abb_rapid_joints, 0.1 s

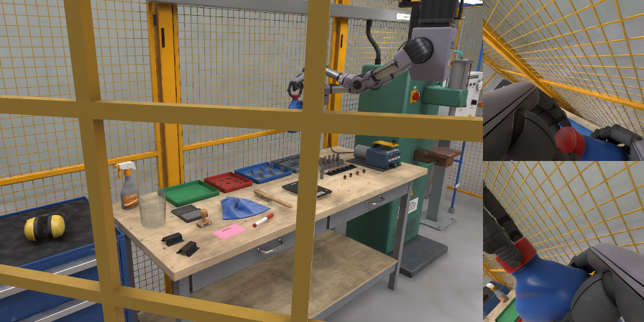R joints 49 -20 33 56 -37 1, 696 152 351, -3 93 -36, 100 3 0, 51, tips 15 13 124, 23 79 125, 5 79 125, -14 79 122, -34 77 109. L joints 52 -19 55 -42 -86 51, 696 159 444, 0 0 -100, -73 -69 0, 30, tips 15 -23 124, 22 -69 125, 5 -68 125, -12 -43 56, -28 -40 51. Torso joints 790. Base. Camera -307 2221 731, 54 -79 -30, -83 -56 1
T_ROB_R: MoveAbsJ [49.4,-19.7,33.4,56.0,-37.3,0.9], vmax, fine, tool0;
T_ROB_R: g_MoveTo 51.0;
T_ROB_R: Set_thumb [15.2,13.1,124.5];
T_ROB_R: Set_index [23.4,79.0,125.3];
T_ROB_R: Set_middle [5.0,79.2,125.0];
T_ROB_R: Set_ring [-13.6,78.9,121.6];
T_ROB_R: Set_little [-34.4,77.3,109.5];
T_ROB_L: MoveAbsJ [52.3,-19.3,55.5,-41.9,-86.1,50.9], vmax, fine, tool0;
T_ROB_L: g_MoveTo 30.2;
T_ROB_L: Set_thumb [15.3,-22.9,124.1];
T_ROB_L: Set_index [22.4,-68.5,125.0];
T_ROB_L: Set_middle [5.0,-67.7,124.8];
T_ROB_L: Set_ring [-11.8,-43.1,55.9];
T_ROB_L: Set_little [-27.7,-40.2,51.0];
Set_torso [790.0];
Set_base [0.0,0.0,0.0];

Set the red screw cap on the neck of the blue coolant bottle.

T_ROB_R: MoveAbsJ [49.7,-19.7,33.3,56.5,-37.3,0.6], vmax, fine, tool0;
T_ROB_R: g_MoveTo 36.3;
T_ROB_R: Set_thumb [20.7,60.0,108.4];
T_ROB_R: Set_index [21.4,55.4,120.2];
T_ROB_R: Set_middle [5.0,65.9,121.9];
T_ROB_R: Set_ring [-13.6,73.6,121.0];
T_ROB_R: Set_little [-35.9,73.8,109.2];
T_ROB_L: MoveAbsJ [48.2,-17.1,66.4,-28.8,-82.0,25.0], vmax, fine, tool0;
T_ROB_L: g_MoveTo 15.7;
T_ROB_L: Set_thumb [20.4,-64.8,105.6];
T_ROB_L: Set_index [20.4,-46.2,117.1];
T_ROB_L: Set_middle [5.0,-47.7,115.9];
T_ROB_L: Set_ring [-11.7,-43.2,55.9];
T_ROB_L: Set_little [-27.6,-40.3,51.0];
